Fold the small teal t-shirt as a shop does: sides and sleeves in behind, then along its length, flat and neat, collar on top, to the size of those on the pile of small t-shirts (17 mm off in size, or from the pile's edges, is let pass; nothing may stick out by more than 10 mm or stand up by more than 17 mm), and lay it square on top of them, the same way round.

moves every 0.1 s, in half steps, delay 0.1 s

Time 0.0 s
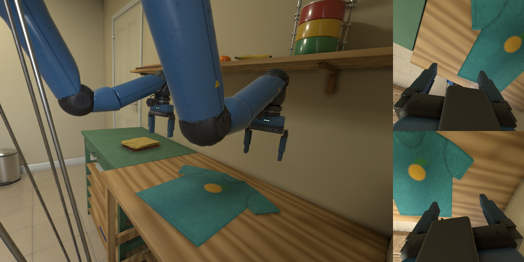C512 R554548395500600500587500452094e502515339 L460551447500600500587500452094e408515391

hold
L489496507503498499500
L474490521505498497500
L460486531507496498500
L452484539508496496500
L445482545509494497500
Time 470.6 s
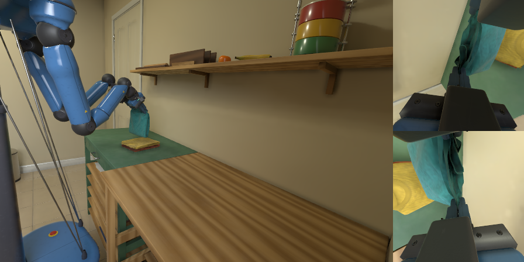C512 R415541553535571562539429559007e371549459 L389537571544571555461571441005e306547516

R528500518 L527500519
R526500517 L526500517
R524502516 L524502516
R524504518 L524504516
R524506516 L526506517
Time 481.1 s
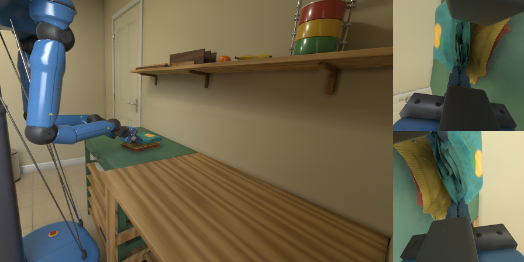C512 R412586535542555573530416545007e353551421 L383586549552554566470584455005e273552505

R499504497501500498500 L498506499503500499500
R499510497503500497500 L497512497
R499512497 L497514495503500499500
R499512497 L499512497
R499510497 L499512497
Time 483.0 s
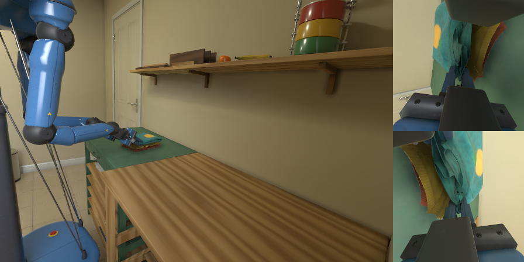C512 R412588535543551574528414543023e353550419 L383588549553551567471586457020e272552505

R494510492 L494506494
R493510489 L492506491
R492508485 L491506489
R490508484 L490506486
R490510484 L490506486
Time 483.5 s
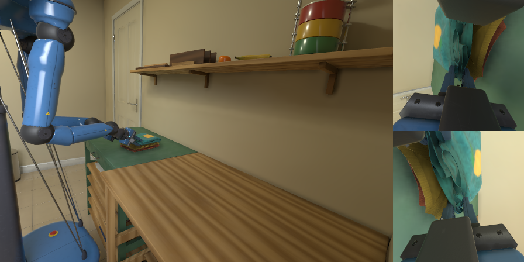C512 R411588533543551574528414543023e352550417 L382588547553551567471586457020e271552505

R489510482 L488506486
R488510479 L487506483
R486510479 L485506482
R486510479 L485506482
R487508477 L485506480
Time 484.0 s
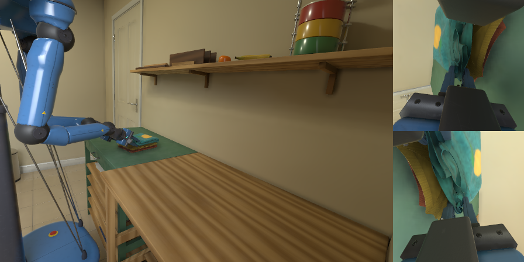C512 R408588529543551574528414543022e350549413 L379588543553551567471586457020e268552505

R487508477 L485506480
R485508476 L485506480
R485508474 L483504480495500503500
R485506474495500503500 L484504478
R485506476 L484502478497498503500
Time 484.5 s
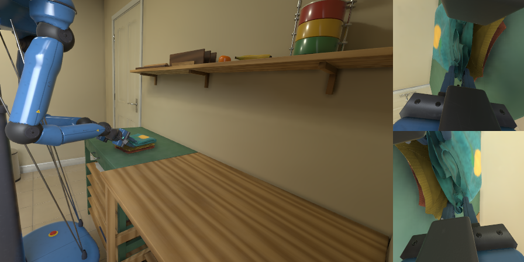C512 R405588524543552574528415544023e349547407 L376588537553552566471585456020e265552506

R486504479497502503500 L485502482
R488502479496502505500 L489500484497500503500
R491498482494500504500 L490494486495500503500
R492490487494500504500 L490488486495500503500
R491482489494500504500 L493480489494500504500
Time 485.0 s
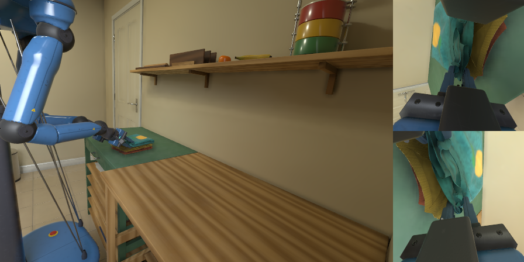C512 R402587519542555572531417546024e348545403 L373587533552555565469583454021e263551507

R492474491492500504500 L494474492494500504500
R494470492492500504500 L496470492492500504500
R496470494492500506500 L496470494492500506500
R499482497 L499480497
R500494500
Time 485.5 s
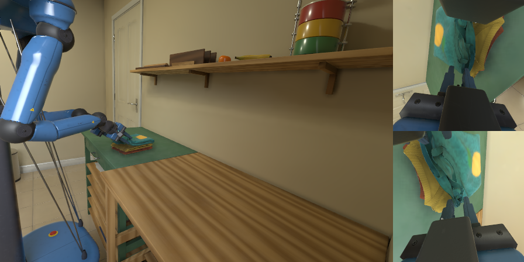C512 R400580517539561568534421551024e348545403 L371580531550561562466579449021e264551507

hold
hold
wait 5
R500486500494500504497 L501486503494500504497
R500472500489500509495 L504472508487500508500
R501468503488498511500 L507468511487500508500
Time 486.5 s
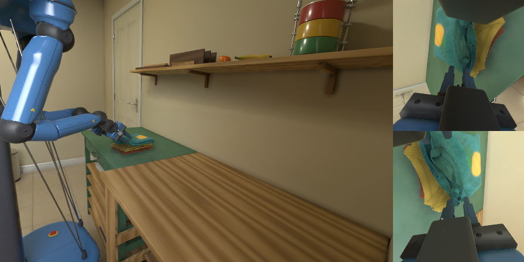C512 R400578517538564567536423553024e348546405 L372578532548564560464577447021e266552506

R503470503488498511500 L509470511487500508495
R504470506487498508500 L508470513487500508500
R504472508487500508495 L510472514487500508500
R506474508487500508500 L510474514489500509500
R506476508487500508500 L511476516489500509497
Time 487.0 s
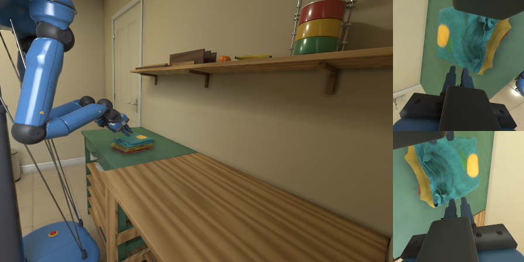C512 R401570519531575558542434563014e351549416 L374570535543575551458566437015e275552505

R507478511488500511500 L513476519487500508500
R508478513488500511500 L513478519487500508500
R511478516487500508500 L514478521489498509500
R515480520487500508496 L513480523489498509500
R517482525487500508500 L515480524489500509500
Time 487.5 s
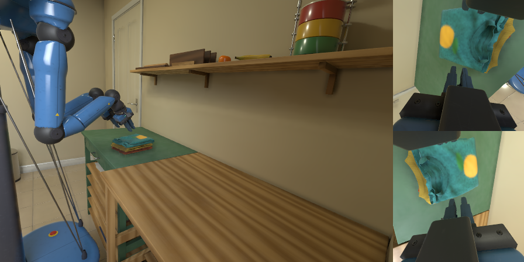C512 R404564522524584549547446570014e359552432 L378563541536584541454554430012e288552507

R518482527489500507500 L517482525489500509497
R520484530489500507500 L518482527487500508500
R521484532487500508500 L520482530487500506500
R522484535487500508500 L521484532489500507500
R523486533489500507500 L520486530489500507500
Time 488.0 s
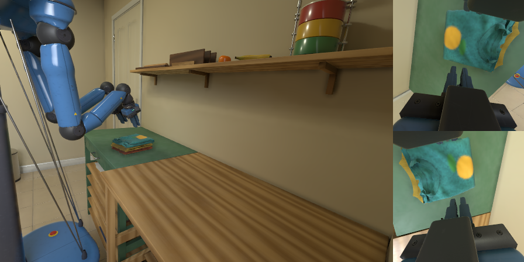C512 R409559530517591538550458576010e369551452 L383559548529590531450542424009e303549512

R513490519 L513492519
R502496507497500501503 L504498506499500502500
R498498499500500500500 L499498497
hold
R500498500500500500497
